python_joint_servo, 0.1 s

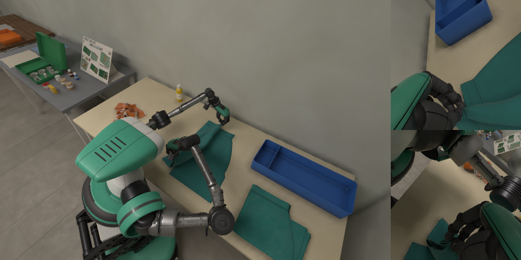R joints 107 36 -56 123 116 -83 -15, 349 4 945, -1 0 -100, -29 96 0, 0, tips 13 49 120, 26 54 123, 3 59 126, -12 53 122, -28 54 109. L joints 103 13 -36 42 65 -86 -37, 748 119 885, -1 0 -100, -57 82 1, 0, tips 15 -49 120, 23 -58 126, 5 -57 125, -12 -51 122, -27 -54 109. Torso joints 88. Base. Camera 141 -527 1761, 36 57 -74, 85 -52 1
right.servo_j([1.864, 0.633, -0.977, 2.140, 2.028, -1.444, -0.265])
right.gripper.move(0.000)
right.move_thumb(0.013, 0.049, 0.120)
right.move_index(0.026, 0.054, 0.123)
right.move_middle(0.003, 0.059, 0.126)
right.move_ring(-0.012, 0.053, 0.122)
right.move_little(-0.028, 0.054, 0.109)
left.servo_j([1.790, 0.225, -0.625, 0.735, 1.140, -1.506, -0.639])
left.gripper.move(0.000)
left.move_thumb(0.015, -0.049, 0.120)
left.move_index(0.023, -0.058, 0.126)
left.move_middle(0.005, -0.057, 0.125)
left.move_ring(-0.012, -0.051, 0.122)
left.move_little(-0.027, -0.054, 0.109)
torso.move(0.088)
base.move(0.000, 0.000, 0.000)

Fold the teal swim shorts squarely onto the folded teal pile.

right.servo_j([1.870, 0.623, -0.982, 2.138, 2.023, -1.443, -0.256])
right.move_thumb(0.021, 0.080, 0.100)
right.move_index(0.020, 0.038, 0.115)
right.move_middle(0.005, 0.044, 0.119)
right.move_ring(-0.012, 0.052, 0.122)
right.move_little(-0.027, 0.054, 0.109)
left.servo_j([1.783, 0.235, -0.621, 0.750, 1.143, -1.509, -0.636])
left.move_thumb(0.021, -0.079, 0.100)
left.move_index(0.019, -0.033, 0.113)
left.move_middle(0.005, -0.045, 0.119)
base.move(0.007, -0.015, 0.000)
